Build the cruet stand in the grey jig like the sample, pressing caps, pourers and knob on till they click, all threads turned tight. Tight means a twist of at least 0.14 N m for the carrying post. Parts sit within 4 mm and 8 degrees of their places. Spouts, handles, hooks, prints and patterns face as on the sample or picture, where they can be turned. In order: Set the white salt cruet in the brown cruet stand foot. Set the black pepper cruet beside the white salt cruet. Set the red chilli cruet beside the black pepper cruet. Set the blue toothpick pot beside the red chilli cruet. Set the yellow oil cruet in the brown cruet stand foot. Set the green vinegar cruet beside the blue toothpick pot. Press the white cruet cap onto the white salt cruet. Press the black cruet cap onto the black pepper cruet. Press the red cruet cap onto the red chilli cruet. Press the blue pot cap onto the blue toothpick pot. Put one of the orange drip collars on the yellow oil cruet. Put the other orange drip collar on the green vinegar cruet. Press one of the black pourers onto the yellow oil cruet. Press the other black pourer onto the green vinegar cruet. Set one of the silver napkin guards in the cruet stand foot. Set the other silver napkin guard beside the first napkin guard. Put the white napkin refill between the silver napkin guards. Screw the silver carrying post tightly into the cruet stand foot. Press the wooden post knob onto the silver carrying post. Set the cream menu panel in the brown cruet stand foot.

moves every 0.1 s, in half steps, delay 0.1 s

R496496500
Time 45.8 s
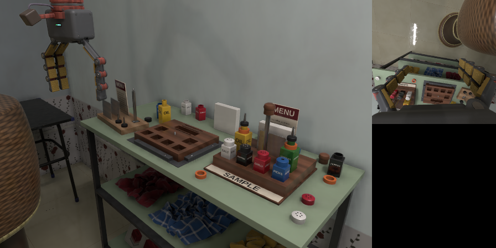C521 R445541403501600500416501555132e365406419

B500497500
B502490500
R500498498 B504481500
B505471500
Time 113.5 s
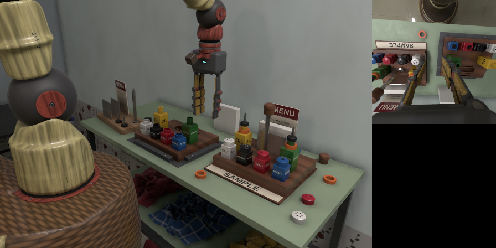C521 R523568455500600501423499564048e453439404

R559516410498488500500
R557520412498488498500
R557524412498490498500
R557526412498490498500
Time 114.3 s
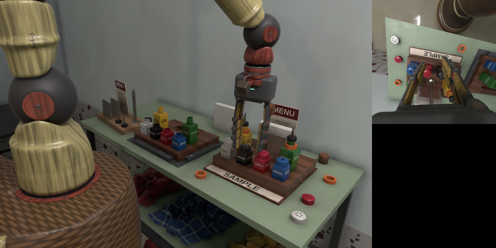C521 R549578418500600502414499551048e468443398

R555536416498490498500
R555538418498488498500
R555542418498488498500
R553542420498490498500
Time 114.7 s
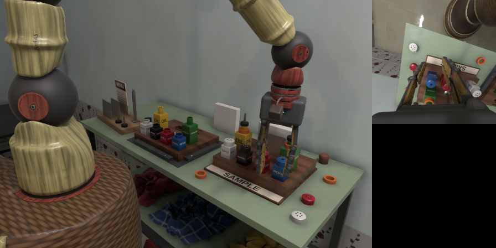C521 R562588398499600501410499543048e484450391

R546540430498492498500
R536536443498492498500
R523528463498494498500
R513520478
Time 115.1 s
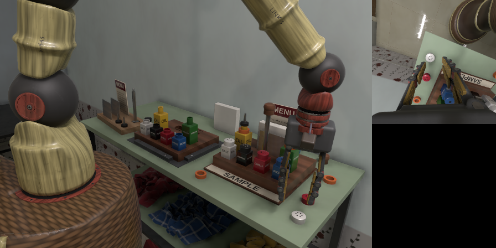C521 R570595386499600501408499538048e491456387

R504510490498498498500
hold
hold
hold
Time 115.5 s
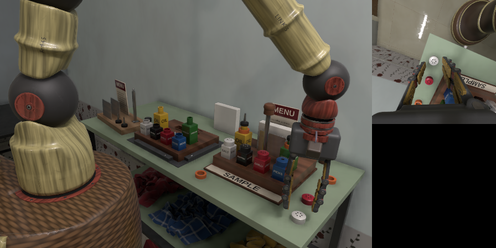C521 R572598384500600500407500537048e494458386

R498500500
hold
hold
hold
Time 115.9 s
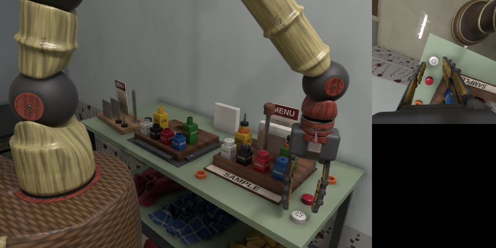C521 R572598384500600500407500537048e494458386

hold
hold
R496496500
R494496500
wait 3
R498508498
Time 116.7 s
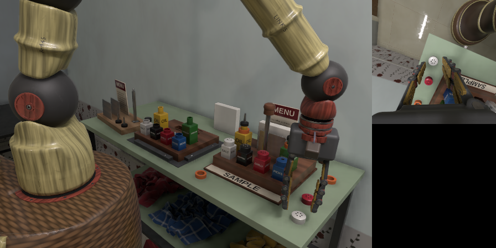C521 R571598384500600500407500537048e494458386

R496520498
R496530498
R498530498500500498476
R498522498
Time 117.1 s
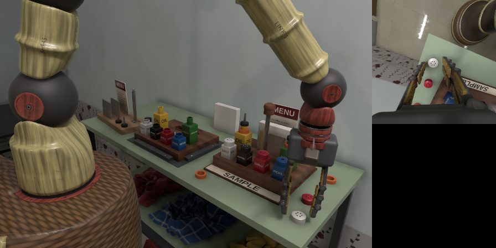C521 R571602384500600500407500537048e496460386

R496512500
hold
hold
hold
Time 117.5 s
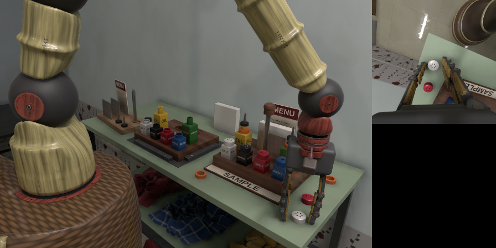C521 R571606384501600500407501537045e498462386

hold
hold
R488484510502502500500
R473472523
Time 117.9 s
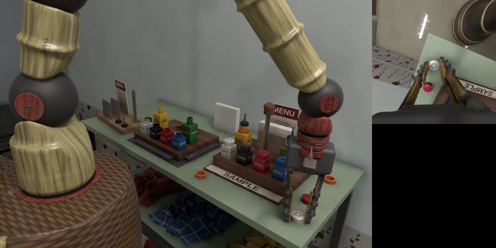C521 R571606384501600500407501537031e498462386

R457462541502504498490
R442462556502504496500
R434462568504506496500
R429464574506506498500
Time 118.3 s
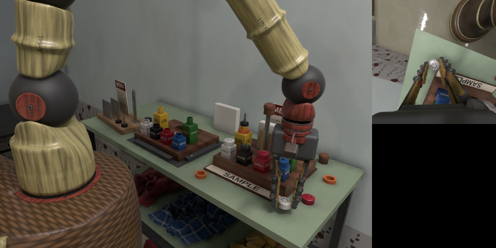C521 R563600392502600501408502540030e489455389

R427466576506506500500
R425470577506506498500
R425470577506506498500e433476520
R423472577506506498500e435480516
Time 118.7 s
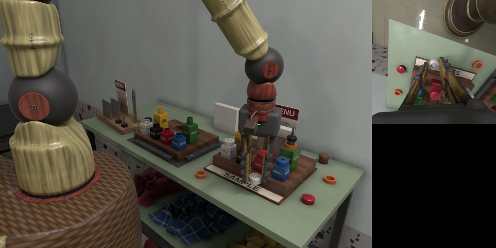C521 R548593409505600504410503544030e474448395

R423472577506506500500e438480512
R425472577506506498500e442482510
R425474577506506498500e444484506
R425476577506506498500e446486504
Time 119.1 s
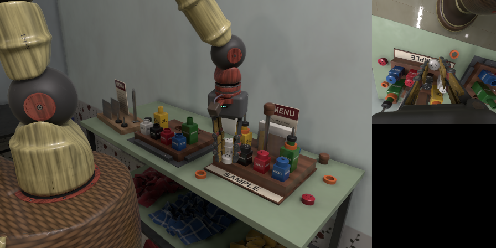C521 R532588425508599507412503548030e459443397

R425476577508506500500e450488500
R425476577508506500500e452490498
R425478577506506498500
R425478577506506498500
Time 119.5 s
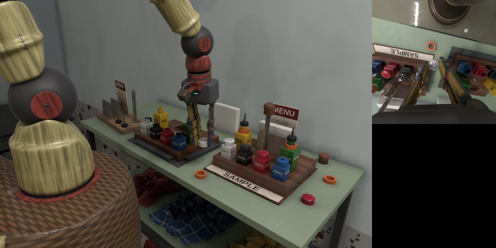C521 R516584442510599510415503553030e447440398

R425478579508506500500
R425480579508506500500
R425482579506506500500
R425482579506506500500
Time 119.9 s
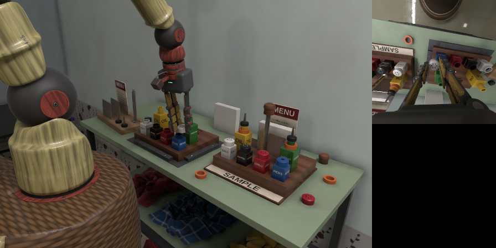C521 R500580459513598513418503557030e439439397

R425484579508506500500
R425486579508506498500
R425488579508506498500
R427492578506504500500
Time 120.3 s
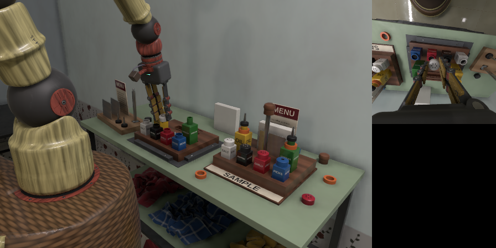C521 R484577476515597516421502561030e437438398

R436500570506504502500
R446506558506504500500
R465510537
R481512517504502502500
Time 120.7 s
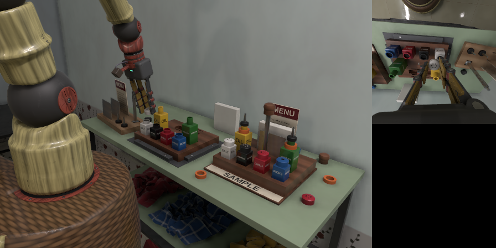C521 R470577492517597519423501564030e436440404

R494506508
hold
hold
hold
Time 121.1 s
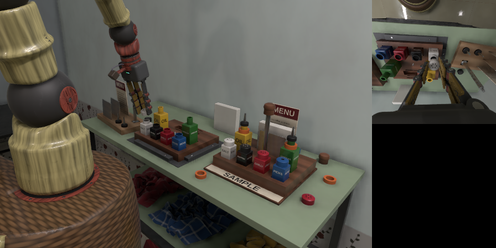C521 R467579494516597520424499564030e436440407

hold
hold
R504498496
hold
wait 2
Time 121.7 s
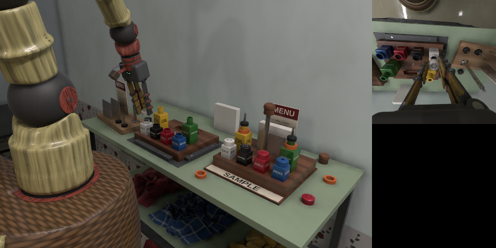C521 R467579494516597520424499564030e436440407

hold
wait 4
R498514494500502500500
R494528492500504500500
R496528492500504500500
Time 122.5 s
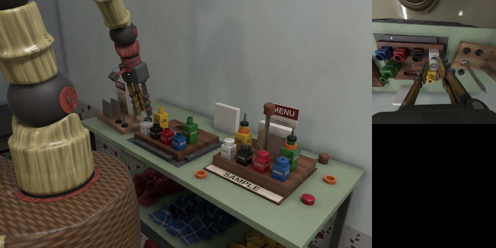C521 R467582494516597520424499565030e437441408

R500516496
R504506500
R506502502
R506504502496500504500
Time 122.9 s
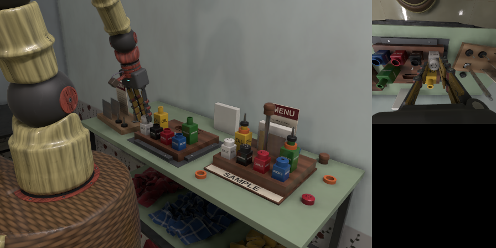C521 R467585494517597520425499566030e437442411

R504506500492500508500
R502504500494500506500
R500498500498500502500
hold
